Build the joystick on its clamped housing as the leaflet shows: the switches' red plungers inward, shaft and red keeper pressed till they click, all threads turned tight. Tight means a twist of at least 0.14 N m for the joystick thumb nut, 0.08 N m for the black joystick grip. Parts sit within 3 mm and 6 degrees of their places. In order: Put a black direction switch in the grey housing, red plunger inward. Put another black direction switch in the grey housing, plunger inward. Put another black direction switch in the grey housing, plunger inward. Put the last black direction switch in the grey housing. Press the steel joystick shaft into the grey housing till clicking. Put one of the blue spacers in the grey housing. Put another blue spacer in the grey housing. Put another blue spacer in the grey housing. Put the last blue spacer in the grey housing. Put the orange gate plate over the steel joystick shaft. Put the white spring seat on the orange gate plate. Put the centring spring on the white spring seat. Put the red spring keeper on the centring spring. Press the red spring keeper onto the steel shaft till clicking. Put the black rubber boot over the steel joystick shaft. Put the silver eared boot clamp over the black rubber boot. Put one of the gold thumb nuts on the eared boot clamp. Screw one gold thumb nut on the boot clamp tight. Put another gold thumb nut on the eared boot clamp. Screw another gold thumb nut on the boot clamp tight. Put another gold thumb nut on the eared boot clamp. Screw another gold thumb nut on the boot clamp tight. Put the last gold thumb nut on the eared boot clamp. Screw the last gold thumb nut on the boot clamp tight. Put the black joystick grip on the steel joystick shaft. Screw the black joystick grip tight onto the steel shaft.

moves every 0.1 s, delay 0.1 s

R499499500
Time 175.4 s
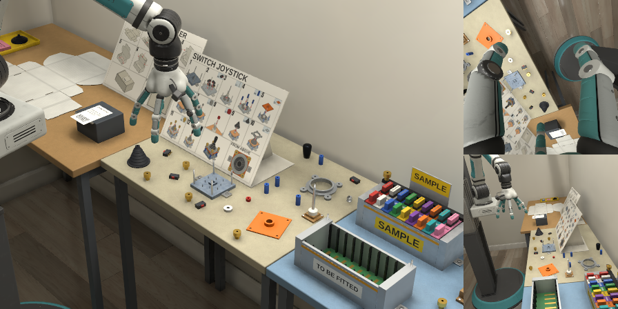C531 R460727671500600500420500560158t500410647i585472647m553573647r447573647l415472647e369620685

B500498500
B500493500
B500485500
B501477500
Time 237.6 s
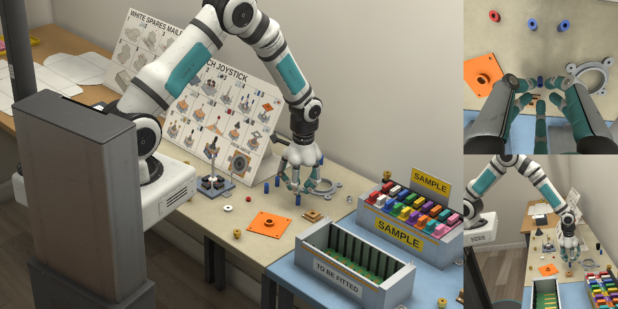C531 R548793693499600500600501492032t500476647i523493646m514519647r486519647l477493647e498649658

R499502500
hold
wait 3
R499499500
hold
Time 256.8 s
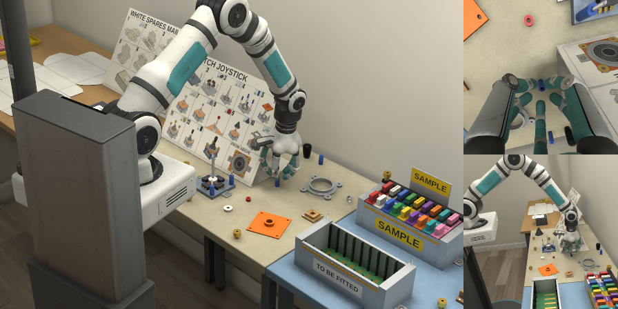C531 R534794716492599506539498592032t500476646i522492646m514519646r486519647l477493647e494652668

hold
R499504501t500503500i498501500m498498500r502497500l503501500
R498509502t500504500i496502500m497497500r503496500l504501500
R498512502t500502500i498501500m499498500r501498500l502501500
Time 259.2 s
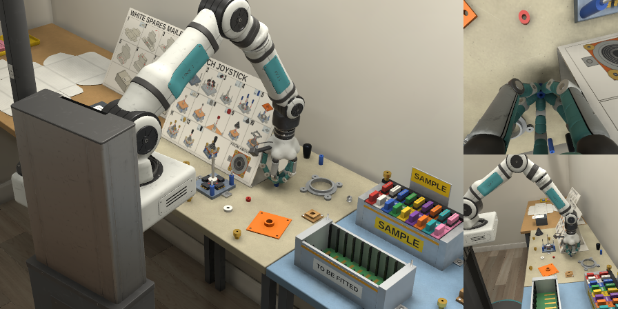C531 R534799717492599506539498592009t500486645i513496645m507510644r493509644l488496645e495656670

R500492497500499500500t500506497i491503494m495493495r505493495l510503494
R500484494500498500500l509503495
R499472488500494499500
R494462484500489499500
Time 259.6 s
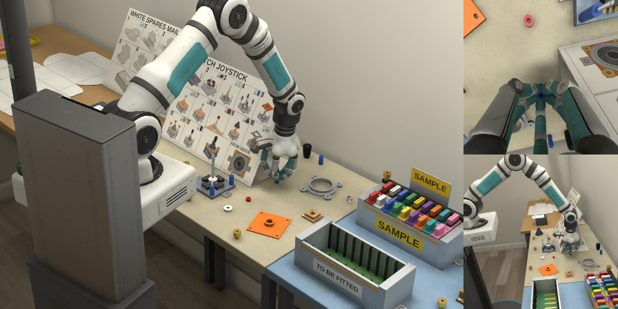C531 R534793715492600505535498594008t500487645i513496644m507510644r493508644l489496644e493650667

R482459486500483500500
R468464491500479500500
R457474499499477500500
R452483506499477500500
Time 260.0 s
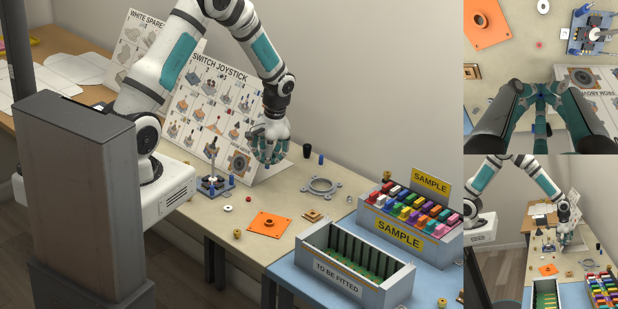C531 R521778711492600503506497600008t500487645i513496644m507510644r493508644l489496644e481637661

R450488511500478501500
R449491514500480501500
R451495519500484501500
R455499523500488501500
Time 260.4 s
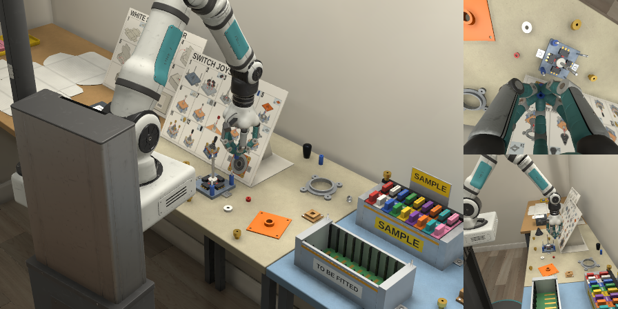C531 R499774718491600500476498597008t500487645i513496644m507510644r493508644l489496644e470633663

R465508526500493501500
R475517526
R486519517501499501500
R495514506
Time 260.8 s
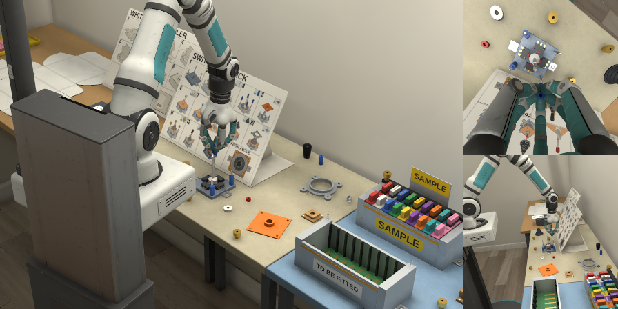C531 R487780729490600499469498595008t500487645i513496644m507510644r493508644l489496644e467638671

R499507500
Ri490502495r506494496l509502495
R500499499500500500500
R501499499
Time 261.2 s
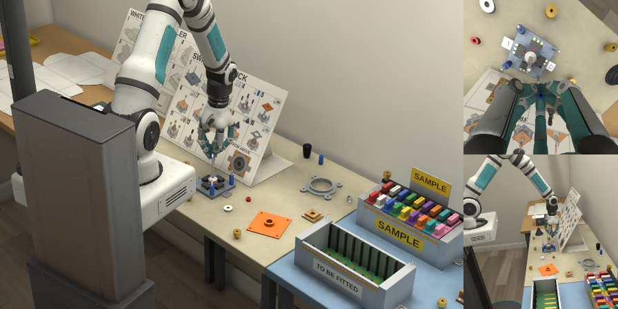C531 R487782729490599499469498595008t500486645i513496645m507510644r494509644l489496644e467639673

R501500499500500499500
R501501500499500496500
R500502500499500493500
R500501500500500494500
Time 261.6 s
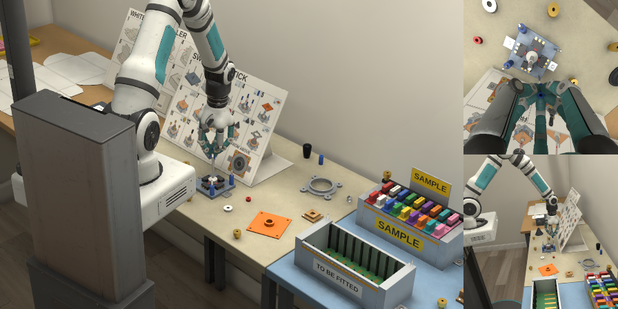C531 R487783730496600498469500595008t500486645i513496645m507510644r494509644l489496644e465639674

R500499499500500498500
R500501499
R500503498
R500504498
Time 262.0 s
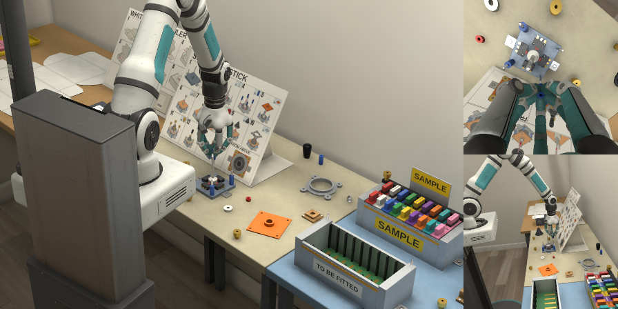C531 R487784730497600498469501595008t500486645i513496645m507510644r494509644l489496644e465640674

R500503499
hold
hold
hold
R500509498t500507496i490503494m496494496l509502495
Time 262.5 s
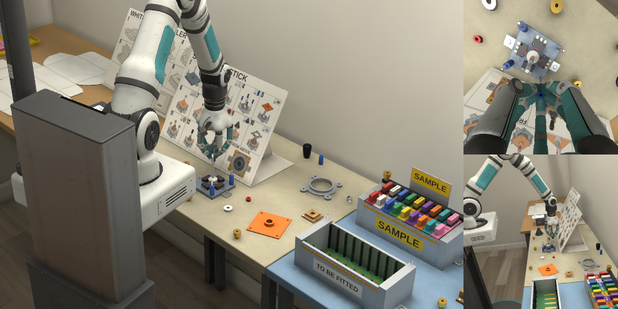C531 R487785730497600498469501595008t500486645i513496645m507510644r494509644l489496644e465640675

R501520498
R501525499
R500522499
R500514498
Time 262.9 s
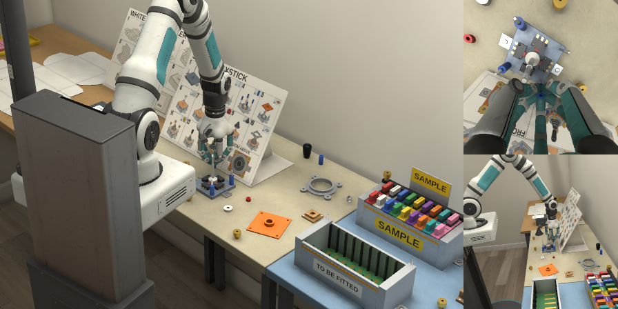C531 R487794730497600498469501595008t500487645i513496645m508510644r494509644l489496644e468646680

R500506499
R500501499
hold
hold
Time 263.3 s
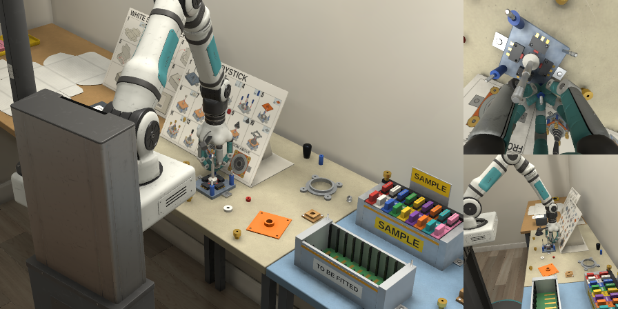C531 R487796730497600498469501595008t500487645i513496645m508510644r494509644l489496644e468647681

Rt500503498i495501497m498497498r503497498l505501498
Rt500501500i499500500m500499500r500499500l501500500
Rt500499500i501500500m500501500r500501500l499500500
Rm500501500r499501500
Rt500499499i501500499m501501499l499500499
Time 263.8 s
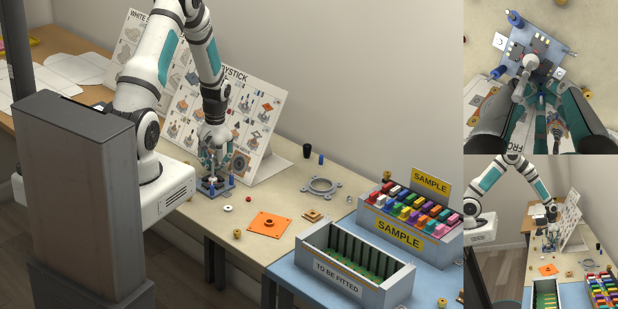C531 R487796730497600498469501595011t500485645i515496645m508511645r493510645l487496645e468647681

Rt500499500r499501500l499500500
Rt500498500i502499500m501501500r499502500l498499500
hold
Rm501501501r498503500l497499500
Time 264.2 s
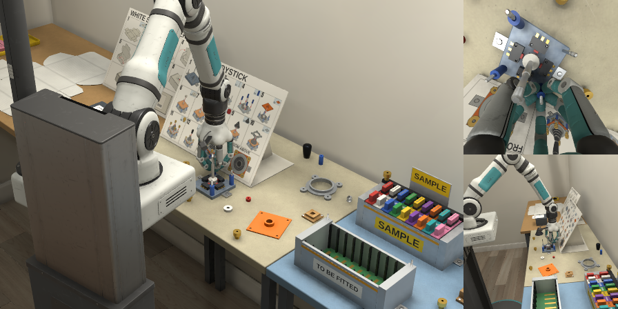C531 R487796730497600498469501595014t500483645i516495645m509512644r492511645l486495645e468647681

Rt500498501i502499501m502502501r497503501l497499501
Rt500497501m502503501r497504501l496499501
Ri502499501m502503501
Rt500498501m501502501l498499501
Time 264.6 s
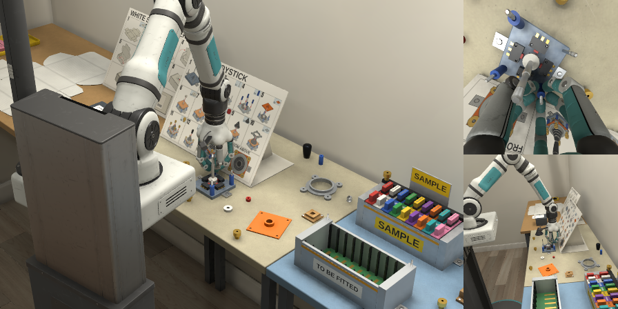C531 R487796730497600498469501595021t500481646i518494646m511515645r489515646l482494646e468647681

R500495499t500496501i505498501m503504501r497504501l495499501
R500488499t500496501m503504501
R501481498
R502474498t500498500l498499500
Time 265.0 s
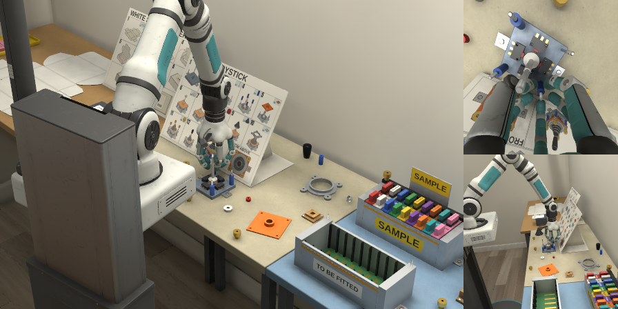C531 R487793730497600498469501595029t500477647i522493646m514518646r487518647l478493646e467646680

R508467495500498500500
R516459490501497499500
R525460480502495498500
R532470468502493498500
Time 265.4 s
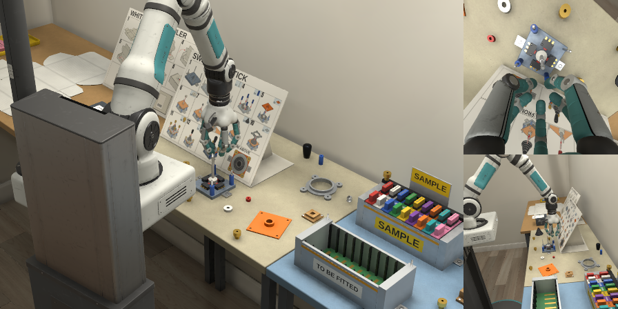C531 R494776725499600500464500593032t500476647i523492647m514519647r486519647l477493646e466634667

R538482462503492498500
R543492464503491497500
R548497474503492497500
R553498489502493497500
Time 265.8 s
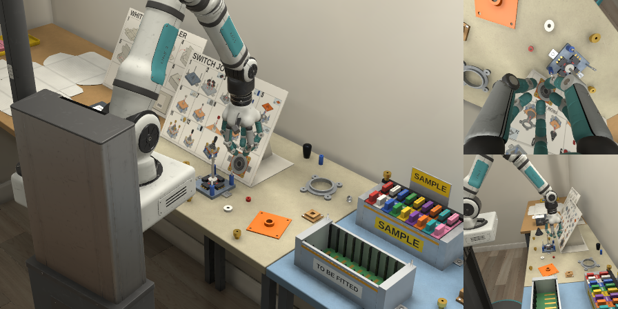C531 R512771711502600505453497588032t500476647i523492647m514519647r486519647l477492646e472630657

R557498503501495497500
R556498513501496498500
R553499519501497498500
R551500522501497498500
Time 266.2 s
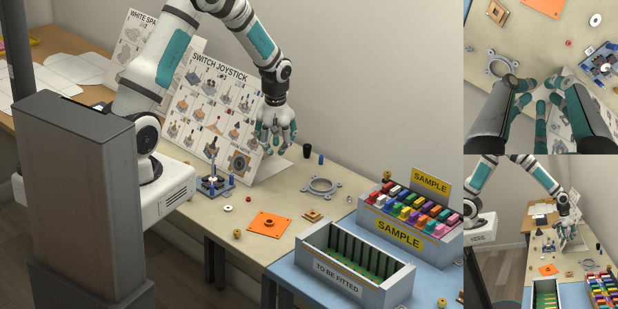C531 R537771716504600507447497585032t500476647i523492647m514519647r486519647l477492646e483637659

R547504524501497498500
R542508526502497498500
R536513527502497498500
R530518527502497498500
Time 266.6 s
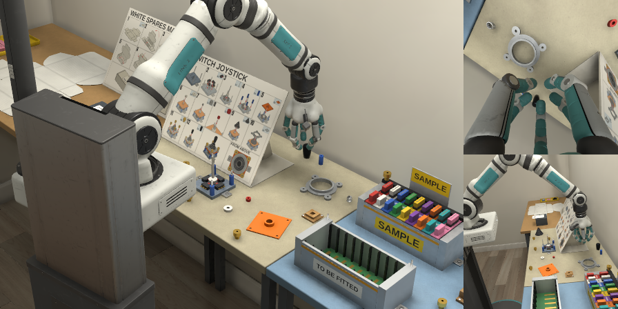C531 R556775728506599509443496582032t500476647i523492647m514519647r486519647l477492646e493651666

R523522527502496498500
R518524528502496498500
R514525527501497498500
R513526526501497498500
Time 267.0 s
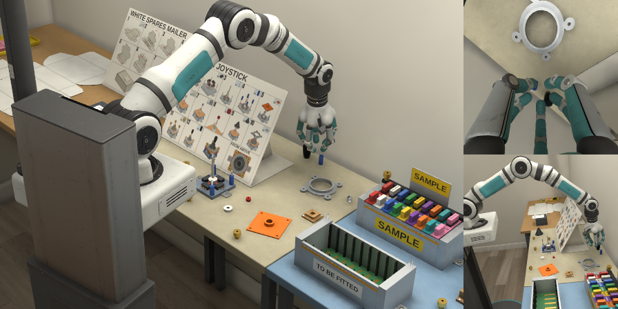C531 R566785740507599510438497578032t500476647i523492647m514519647r486519647l477492646e500667674

R511522522502497498500
R506517513
R502510505
hold
